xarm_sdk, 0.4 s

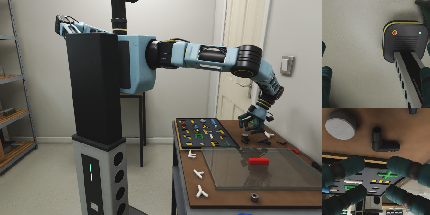R 291 -516 58, -36 37 -86, -71 -70 0, 20, tips 19 -18 110, 19 18 109, -19 18 109, -19 -18 109. L 368 299 254, 0 0 -100, 0 -100 0, 112, tips 19 66 131, 19 -66 131, -19 -66 131, -19 66 131. Base. Camera -645 -620 430, 83 49 -29, 51 -86 1
right.set_servo_cartesian([291.4, -516.1, 58.1, -180.0, 30.9, -45.6])
right.set_gripper_position(150)
right.move_thumb(18.6, -18.1, 109.6)
right.move_index(18.6, 17.8, 108.9)
right.move_middle(-18.6, 17.9, 109.0)
right.move_ring(-18.6, -18.1, 109.3)
left.set_servo_cartesian([368.3, 298.6, 253.9, 180.0, 0.1, 0.0])
left.set_gripper_position(850)
left.move_thumb(18.6, 66.1, 131.0)
left.move_index(18.6, -66.1, 131.0)
left.move_middle(-18.6, -66.1, 131.0)
left.move_ring(-18.6, 66.1, 131.0)
base.move(0.0, 0.0, 0.0)

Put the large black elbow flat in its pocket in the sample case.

right.set_servo_cartesian([280.7, -504.8, 31.7, -180.0, 30.9, -46.5])
right.set_gripper_position(155)
right.move_thumb(18.6, -18.5, 109.5)
right.move_index(18.6, 18.3, 108.9)
right.move_middle(-18.6, 18.5, 108.9)
right.move_ring(-18.6, -18.6, 109.3)
left.set_servo_cartesian([368.2, 298.8, 253.9, 179.9, 0.1, 0.0])
